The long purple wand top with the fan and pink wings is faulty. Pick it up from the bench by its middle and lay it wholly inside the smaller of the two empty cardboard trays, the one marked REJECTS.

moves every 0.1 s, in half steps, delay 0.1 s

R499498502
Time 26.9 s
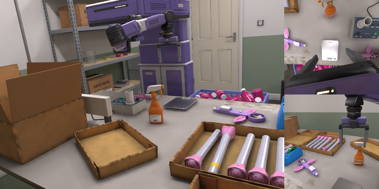C516 R537557616500600500406500534110e463507579

R499492502
R499480502e500482500
R498464501e500466500
R498452501e500454500
R499444502e499450502
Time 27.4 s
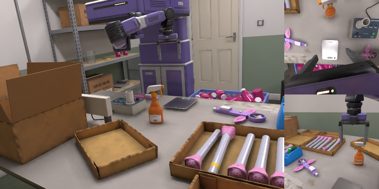C516 R537552616500600500406500534110e463503579

R499452502e499456502
R499462504e500466500
R497466503e501468498
R499462502e501464498
R499468502e501466498
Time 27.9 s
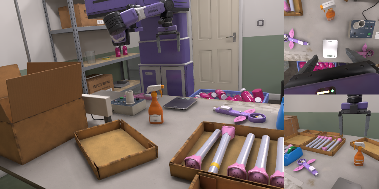C516 R537540616500600500406500534110e463492579

R499482502
hold
hold
hold
hold
R502512492498494501500e498488501
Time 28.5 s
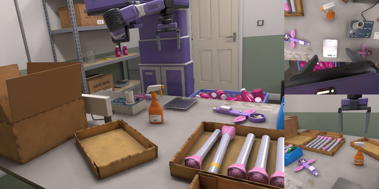C516 R537537616500600500406500534110e463487579

R509528482496488501500e497482503
R514544473491484502500e502496501
R516558465489480501500e509522496
R518570455487474501500e510540492
R520580449487470501500
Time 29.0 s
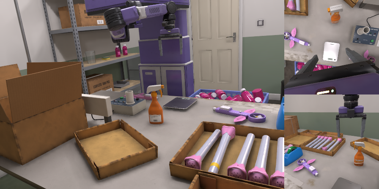C516 R540547609499600495403500523110e463488579

R522586450485470500500
R522588448485472500500
R526588449486472498500
R530588450484472498500
R536584452485472496500
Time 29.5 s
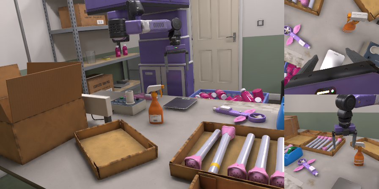C516 R546572595500598483400500495110e466500578

R541582453486472496493
R549580455488474497500
R559576456487476494487
R569568458487476494500
R580558463489476495493
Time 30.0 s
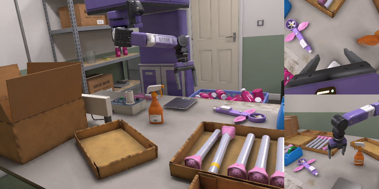C516 R559596581508596472405499470096e473512578

R590548466489478493500
R597540472489478493493
R601528477489478493500
R605520480492480492493
R606514483492480492500
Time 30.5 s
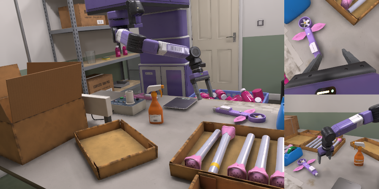C516 R583609572518592466413499450082e490521583

R605510487491482494500
R594506490493484494500
R579508490496488493500
R556510490495490495500
R537514493497494495500
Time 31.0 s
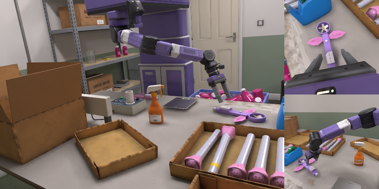C516 R609614567528589465422499437075e509526593

R518508496
R506498500499498498500
R502494501
hold
hold
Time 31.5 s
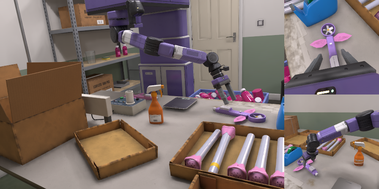C516 R614616566531588464424500435075e513528596

hold
hold
R497494503
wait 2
R499496502
hold
R502504499
R505520491500502500500
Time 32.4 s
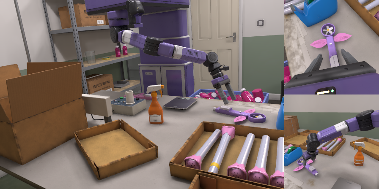C516 R614616566531588464424500435075e512528595

R508536486
R513546481
R516548479500500500500
R515544483
R512534487
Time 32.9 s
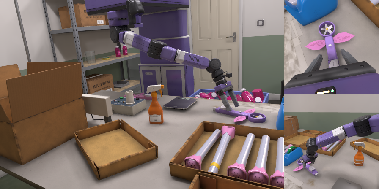C516 R617626561530589464424500435075e519535603

R509524490
R503512495
R501502498
hold
hold
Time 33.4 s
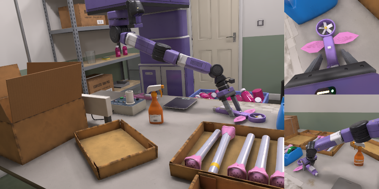C516 R619633559530588464424500435075e524540610

R499496502500500500460
R499496502500500500460
R498496501500500500460
R498496499500500500460
R498496499500500500490
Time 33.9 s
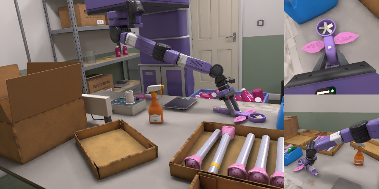C516 R620633559530588465424500435040e525540610

R499496502500500500490
R498496501500500500490
hold
hold
hold
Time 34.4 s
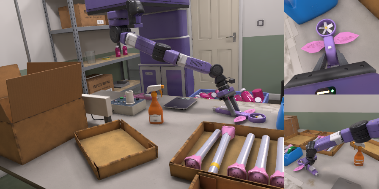C516 R619633558530588465424500435039e524540610

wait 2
R499494502
R499484502e502486501
R499470502e502472501
R498458501e500462500
R498448501e497454495
R499446502e496454493
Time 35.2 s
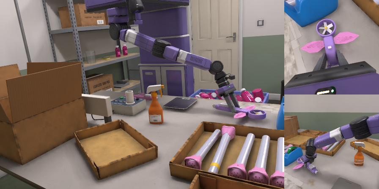C516 R619626558530589465424500435039e524534609

R499454502e499462498
R498460501e500464500
R498462501e501464502
R498458501e499462502
R499456504e501460502
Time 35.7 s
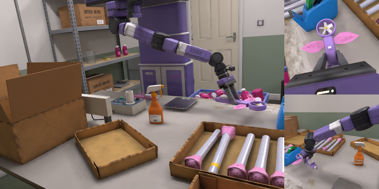C516 R620615558530589465424500435039e524523608

R499456502e501460502
R499458502e502462501
R498462501e499464502
R498458501e500462500
R498458501e500462500
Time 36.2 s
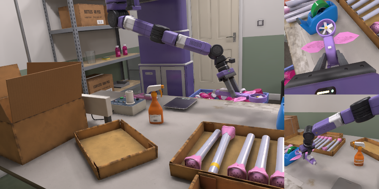C516 R619604559530589465424500435039e524512608

R498458501e501462502
R499462502e504464507
R499470502e507470512
R497484503e502486507
Re501496502
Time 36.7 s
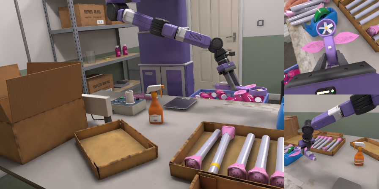C516 R619595559530589465424500435039e525502609

hold
hold
hold
R484494491500504500500
R466496479500506500500
R449496468500508500500
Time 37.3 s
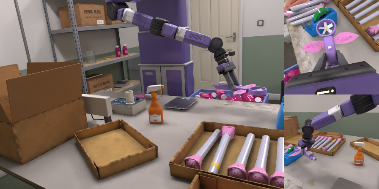C516 R618596558530589464423500436039e523502609

R435496458500510500500
R423496446500514500500
R415498440500514500500
R412496435500514500500
R412496433500514500500
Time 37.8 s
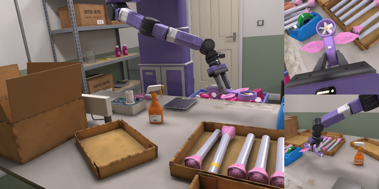C516 R600596545526588461417500445039e508501596

R415496432500514500500
R415494432500514500500
R412494433500514500500
R412494435500514500500
R409494436500514500500
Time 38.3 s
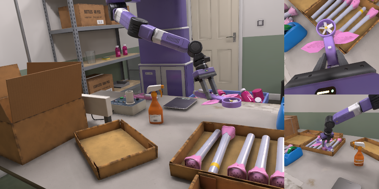C516 R576596526521588458410500456039e491500588

R406494440500514500500
R404496448500512500500e441492482
R403496453500510500500e438490483
R397496458499510502500
R396498464500512500500
